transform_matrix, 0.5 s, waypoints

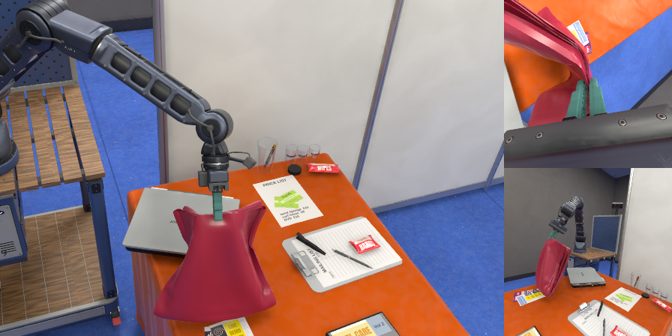R 874 482 1100, 49 -10 -87, 85 -19 50, 6. Camera 1834 125 2087, -71 32 -63, 37 93 7
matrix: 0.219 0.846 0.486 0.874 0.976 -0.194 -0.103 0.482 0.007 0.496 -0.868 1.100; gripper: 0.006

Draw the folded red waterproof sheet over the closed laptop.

matrix: 0.409 0.792 0.452 0.733 0.912 -0.357 -0.200 0.426 0.003 0.495 -0.869 1.093; gripper: 0.005
